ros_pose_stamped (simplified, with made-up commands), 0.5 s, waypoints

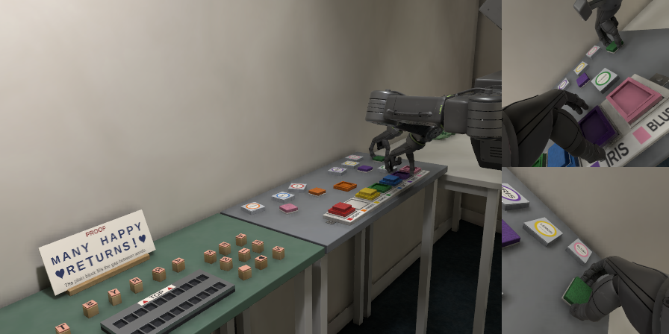R 608 -350 18, 0 0 -100, 100 1 0, 37, tips 13 14 105, 19 63 105, 5 63 105, -8 35 47, -18 34 43. L 436 -166 36, 0 0 -100, -100 1 0, 66, tips 12 1 105, 21 -77 106, 5 -78 105, -8 -35 49, -18 -33 45. Base. Camera -230 1364 555, 64 -71 -29, -75 -66 -5
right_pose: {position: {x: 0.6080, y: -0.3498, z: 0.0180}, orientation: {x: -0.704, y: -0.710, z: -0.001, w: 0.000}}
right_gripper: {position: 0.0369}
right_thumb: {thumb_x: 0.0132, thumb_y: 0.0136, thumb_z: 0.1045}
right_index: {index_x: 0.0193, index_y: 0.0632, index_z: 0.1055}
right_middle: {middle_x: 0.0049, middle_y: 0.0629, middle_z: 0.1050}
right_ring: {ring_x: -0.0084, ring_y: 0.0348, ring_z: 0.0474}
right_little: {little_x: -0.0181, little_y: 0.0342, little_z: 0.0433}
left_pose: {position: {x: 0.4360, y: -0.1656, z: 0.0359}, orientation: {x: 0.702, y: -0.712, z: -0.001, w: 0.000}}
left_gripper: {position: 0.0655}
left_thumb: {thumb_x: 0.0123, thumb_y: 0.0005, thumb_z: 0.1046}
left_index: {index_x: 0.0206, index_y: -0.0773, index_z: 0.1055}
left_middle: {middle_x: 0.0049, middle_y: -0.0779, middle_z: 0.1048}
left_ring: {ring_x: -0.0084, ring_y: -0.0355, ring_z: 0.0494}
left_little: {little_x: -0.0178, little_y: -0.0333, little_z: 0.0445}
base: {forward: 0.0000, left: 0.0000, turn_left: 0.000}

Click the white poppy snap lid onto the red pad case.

right_pose: {position: {x: 0.6036, y: -0.3409, z: 0.0422}, orientation: {x: -0.704, y: -0.710, z: 0.000, w: 0.000}}
right_gripper: {position: 0.0223}
right_thumb: {thumb_x: 0.0147, thumb_y: 0.0319, thumb_z: 0.1005}
right_index: {index_x: 0.0185, index_y: 0.0537, index_z: 0.1040}
right_middle: {middle_x: 0.0054, middle_y: 0.0537, middle_z: 0.1029}
right_ring: {ring_x: -0.0084, ring_y: 0.0350, ring_z: 0.0472}
right_little: {little_x: -0.0177, little_y: 0.0343, little_z: 0.0430}
left_pose: {position: {x: 0.4983, y: -0.0943, z: 0.0597}, orientation: {x: 0.740, y: -0.672, z: -0.002, w: 0.001}}
left_gripper: {position: 0.0653}
left_thumb: {thumb_x: 0.0122, thumb_y: -0.0005, thumb_z: 0.1046}
left_index: {index_x: 0.0195, index_y: -0.0785, index_z: 0.1055}
left_middle: {middle_x: 0.0048, middle_y: -0.0780, middle_z: 0.1048}
left_ring: {ring_x: -0.0083, ring_y: -0.0342, ring_z: 0.0550}
left_little: {little_x: -0.0181, little_y: -0.0326, little_z: 0.0498}
base: {forward: 0.0001, left: 0.0000, turn_left: 0.000}
